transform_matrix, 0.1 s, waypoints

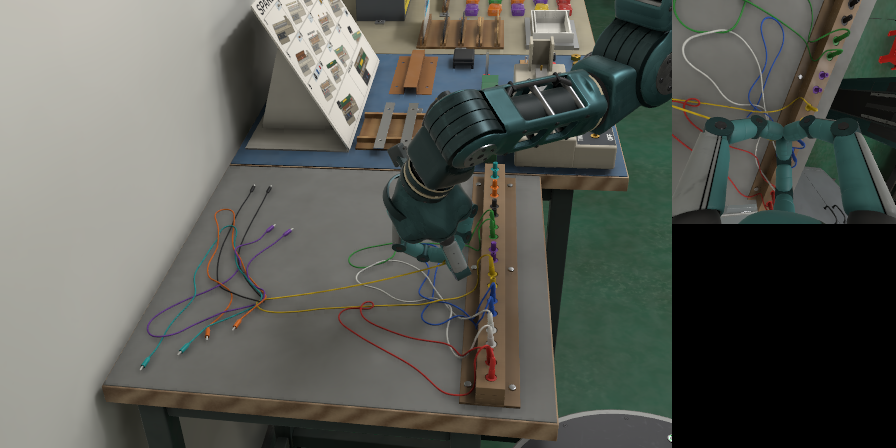R 339 127 73, -24 -33 -91, -97 14 21, 2, tips 0 -10 136, 7 4 135, -9 5 136. Base. Camera 315 978 677, 16 -83 -54, -99 -16 -6
matrix: -0.054 -0.968 -0.244 0.339 -0.934 0.135 -0.329 0.127 0.352 0.211 -0.912 0.073; gripper: 0.002; thumb: 0.000 -0.010 0.136; index: 0.007 0.004 0.135; middle: -0.009 0.005 0.136
base: 0.000 0.000 0.000

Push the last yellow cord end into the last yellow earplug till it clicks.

matrix: -0.062 -0.970 -0.237 0.332 -0.936 0.139 -0.324 0.127 0.347 0.202 -0.916 0.076; gripper: 0.000; thumb: 0.000 -0.006 0.133; index: 0.001 0.001 0.132; middle: -0.001 0.002 0.131
base: -0.083 0.000 0.000
